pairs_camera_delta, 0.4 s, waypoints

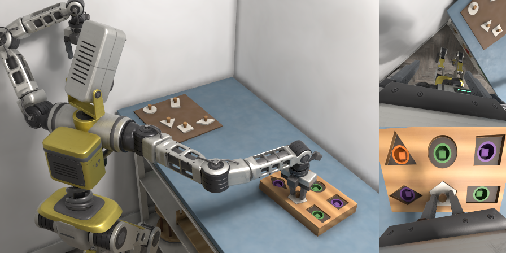R 378 234 1656, 13 73 67, 73 39 -56, 30. L -409 -264 1832, 2 82 58, 92 21 -32, 110. Base. Camera 1214, -1 -82 -58

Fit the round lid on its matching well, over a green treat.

R: position x=-21 y=-40 z=-1 | base forward=+0 left=+0 turn_left=+0.0
